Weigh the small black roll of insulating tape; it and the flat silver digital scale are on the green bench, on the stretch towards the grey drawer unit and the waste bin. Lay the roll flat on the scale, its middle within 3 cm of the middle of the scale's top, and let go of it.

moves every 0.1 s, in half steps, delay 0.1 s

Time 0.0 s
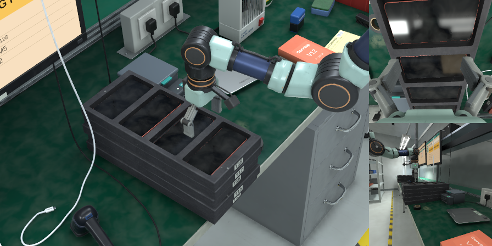C544 R501764529500600500436500424096e572714504

hold
B503495500
B509484500
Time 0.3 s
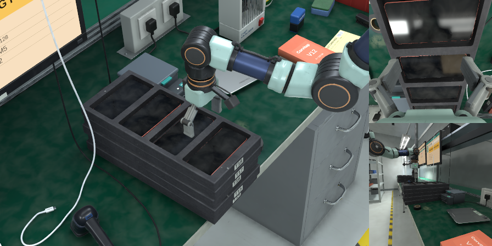C544 R501764529500600500436500424096e572714504

B517471500
B521464500
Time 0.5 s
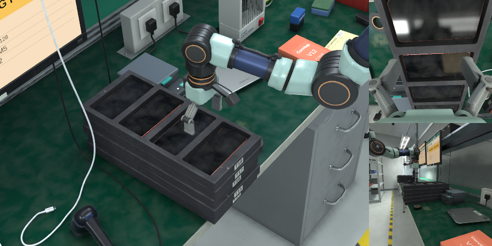C544 R502764535500600500436500424096e573714510

B519467500
B510479500
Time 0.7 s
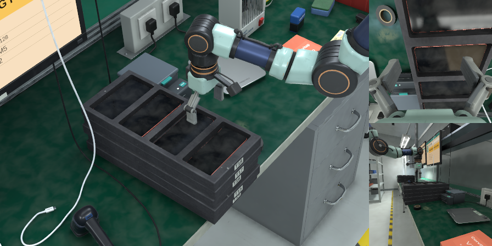C544 R503764545500600500436500424096e575714519

hold
hold
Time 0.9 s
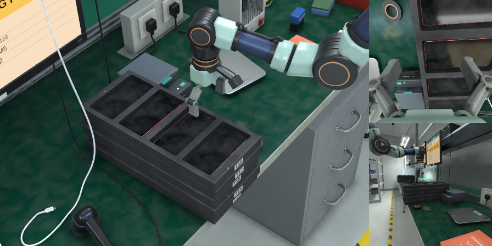C544 R504764547500600500436500424096e576714521

hold
hold
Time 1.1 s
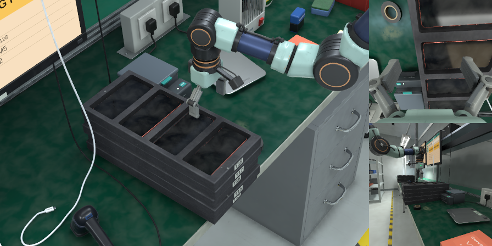C544 R504764546500600500436500424096e576714520

hold
hold
R514498507503500503500
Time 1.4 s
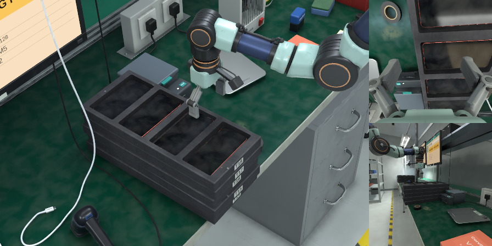C544 R504764546500600500436500424096e576714520

R533496515506498509500
R560494526512496516500
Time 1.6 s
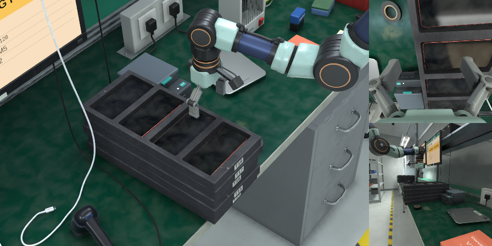C544 R506764547498600501436500423096e580716519

R578492538516494521500
R591492543518494522500
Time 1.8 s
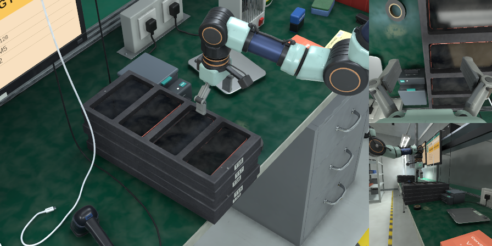C544 R512763550492600506437499422096e589719517

R594490545520494524500
R586492538520496522500
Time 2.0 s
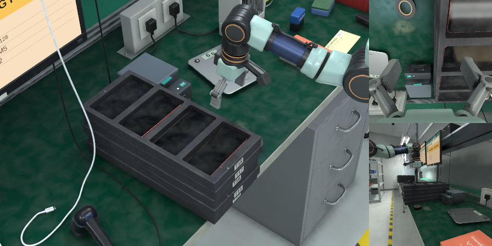C544 R522762554483598512439499421096e601722513

R577492534517496520500
R554494526512496516500
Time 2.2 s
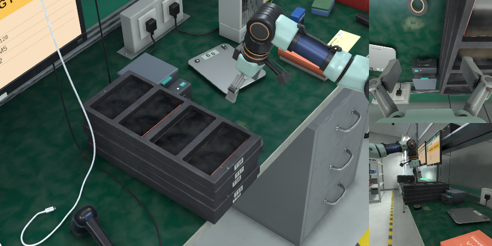C544 R530761558476595517440499420096e610723508

R537496517508498508500
R515498511505500503500
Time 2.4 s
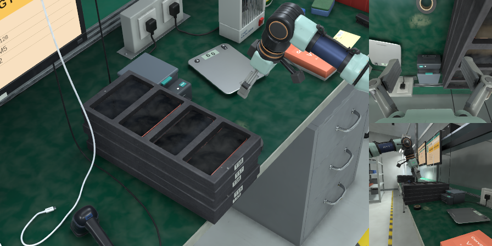C544 R536760561470593520442499419096e615723505

hold
hold
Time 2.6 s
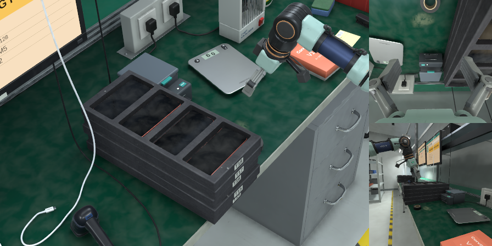C544 R537760561470593522442500419096e615722505

hold
hold
R500506500
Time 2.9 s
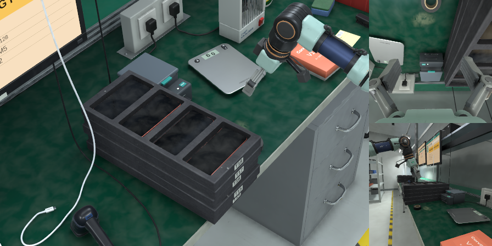C544 R537760561470593522441500419096e615722505

R500516500e502516500
R500528500e502530500
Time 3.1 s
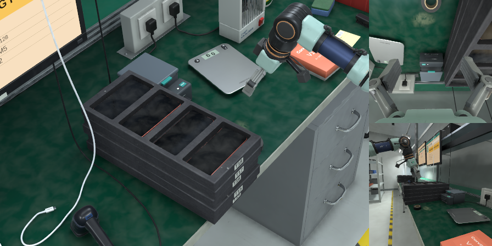C544 R537761561470593522441500419096e615723505

R500538500e502542500
R500544500e502542500
